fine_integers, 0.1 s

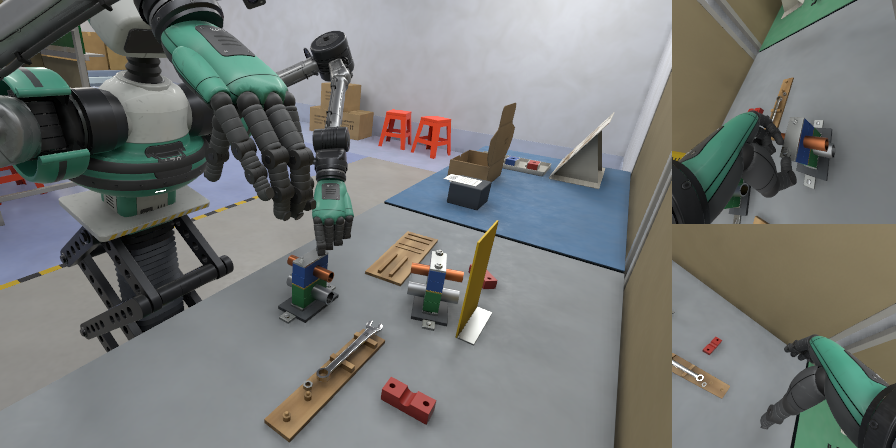R 631 -228 360, 0 0 -100, 100 0 0, 96, tips 15 -12 123, 21 106 124, 4 106 125, -13 107 122, -28 104 102. L 488 79 111, -1 0 -100, -63 78 0, 11, tips 17 -29 106, 18 -65 108, 6 -44 74, -10 -40 66, -21 -39 59. Base. Camera 889 -473 483, -51 76 -42, 81 58 6
63114,-22823,36024,22189,22198,-16,9600,1497,-1205,12306,2110,10566,12424,396,10633,12532,-1253,10670,12162,-2813,10437,10222,48804,7937,11118,10438,-29582,-36,1076,1711,-2891,10625,1759,-6543,10806,622,-4390,7387,-995,-3983,6593,-2140,-3859,5947,0,0,0

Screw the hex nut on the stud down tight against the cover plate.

63097,-22766,36047,22182,22194,-14,9600,1492,-1200,12307,2112,10562,12425,393,10631,12533,-1256,10666,12164,-2815,10434,10224,48735,7883,11123,14277,-27926,-23,1095,1759,-2831,10627,1702,-6599,10730,621,-4374,7355,-998,-3986,6610,-2078,-3840,5861,-7,7,4
